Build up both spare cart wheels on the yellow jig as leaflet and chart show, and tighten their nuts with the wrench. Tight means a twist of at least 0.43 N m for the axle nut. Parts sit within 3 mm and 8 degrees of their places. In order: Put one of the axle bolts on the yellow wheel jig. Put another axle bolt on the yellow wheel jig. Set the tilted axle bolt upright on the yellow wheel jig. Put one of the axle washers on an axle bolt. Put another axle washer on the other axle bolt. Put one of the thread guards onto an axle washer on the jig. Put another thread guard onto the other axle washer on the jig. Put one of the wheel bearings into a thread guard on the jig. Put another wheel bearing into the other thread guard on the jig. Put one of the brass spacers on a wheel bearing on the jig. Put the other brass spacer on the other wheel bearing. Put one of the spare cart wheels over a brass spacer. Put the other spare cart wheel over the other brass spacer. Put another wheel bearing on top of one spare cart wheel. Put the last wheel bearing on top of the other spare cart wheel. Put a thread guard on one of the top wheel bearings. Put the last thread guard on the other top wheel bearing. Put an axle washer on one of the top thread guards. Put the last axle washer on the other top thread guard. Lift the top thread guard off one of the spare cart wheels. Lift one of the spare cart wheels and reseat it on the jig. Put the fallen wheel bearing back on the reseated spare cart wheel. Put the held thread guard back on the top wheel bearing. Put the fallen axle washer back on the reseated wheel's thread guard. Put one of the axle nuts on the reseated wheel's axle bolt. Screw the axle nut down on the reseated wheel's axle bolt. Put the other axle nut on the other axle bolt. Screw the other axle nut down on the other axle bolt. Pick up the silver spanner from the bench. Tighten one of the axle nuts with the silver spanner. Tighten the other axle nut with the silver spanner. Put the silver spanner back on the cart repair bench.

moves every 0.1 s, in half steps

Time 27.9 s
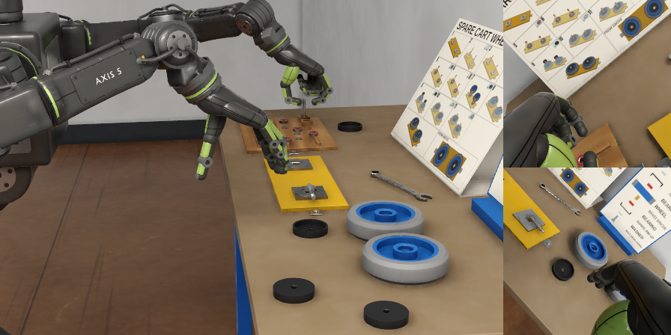C518 R491598542501600500594499534096t515488623i521606624m504606625r487607622l472604602e407571494 L525609678502600499400502493010t518471606i518435608m507456574r490459566l479461560e445574731

L503498605
L503496602
L502496604
L502498604502500501500
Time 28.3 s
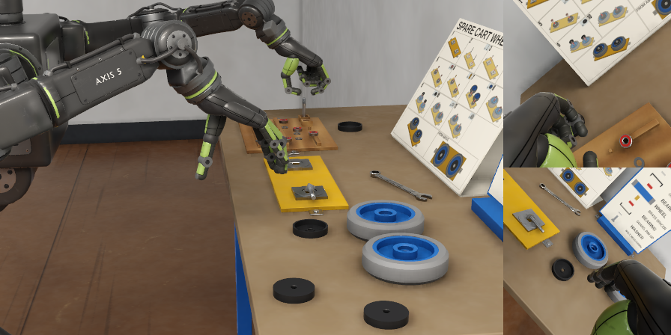C518 R491598542501600500594499534096t515488623i521606624m504606625r487607622l472604602e407571494 L526609701502600499400501493010t518471606i518435608m507456574r490459566l479461560e437575740

L503498602
L503500602e473498522
L502508600499498502500e477500518
L501518591e483506512
